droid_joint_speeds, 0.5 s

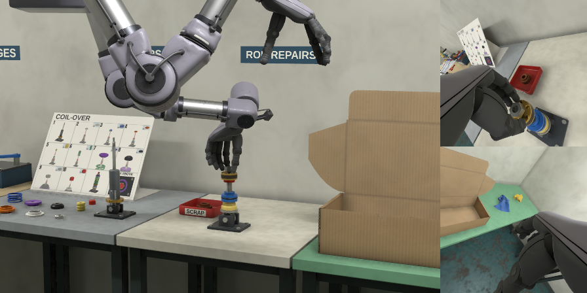R joints 23 16 126 -163 111 -170, 479 -199 1262, 0 0 -100, 100 0 0, 96, tips 15 -12 123, 26 105 124, 5 106 125, -16 106 122, -40 102 103. L joints 11 -5 73 -38 -99 113, 416 332 955, 0 -1 -100, 39 -92 1, 30, tips 15 -24 124, 22 -69 126, 5 -69 125, -13 -69 121, -33 -70 109. Torso joints 768. Base. Camera 182 -1601 1286, 11 98 -14, 99 -11 0

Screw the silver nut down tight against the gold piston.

[0.00, 0.00, 0.00, 0.00, 0.00, 0.00, 0.00, 0.000, 0.000, 0.000, 0.000, 0.000, 0.000, 0.000, 0.000, 0.000, 0.000, 0.000, 0.000, 0.000, 0.000, 0.000, 0.17, 0.06, -0.20, 0.28, -0.27, 0.56, 0.93, 0.002, -0.011, -0.002, 0.000, 0.008, 0.000, 0.000, 0.006, -0.001, 0.002, 0.015, 0.000, 0.003, 0.012, 0.000, 0.000, 0.000, 0.000, 0.000]
